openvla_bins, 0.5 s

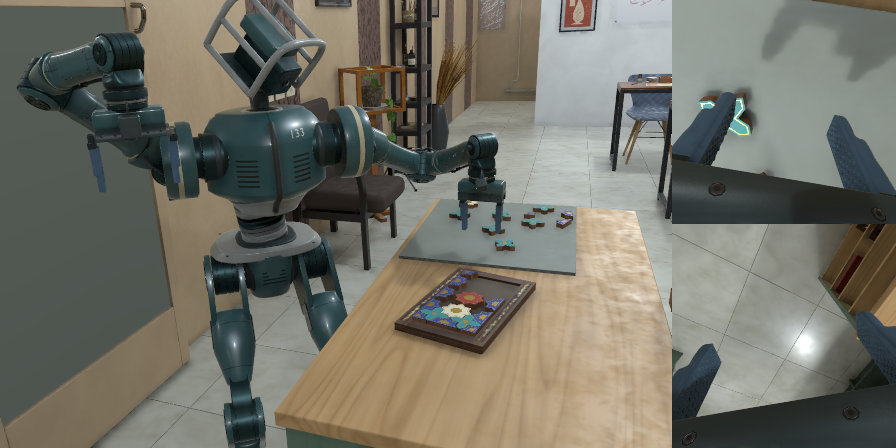R -335 -75 983, 5 94 32, 95 -15 28, 110. L 374 6 1486, 6 95 31, -89 -9 45, 75. Base. Camera 1384, -5 -94 -32

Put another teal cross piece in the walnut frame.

128 128 128 128 128 128 255 167 108 202 128 119 124 173 128 128 128
